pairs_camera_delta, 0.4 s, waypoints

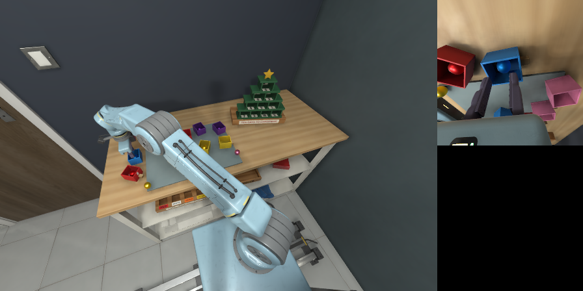R -425 21 732, 0 67 74, -39 -68 61, 32. Base. Camera 626, 0 -66 -75

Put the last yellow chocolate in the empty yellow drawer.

position x=+75 y=+72 z=-97 rotation rx=+0.1 ry=-17.1 rz=-19.6 grip=+2
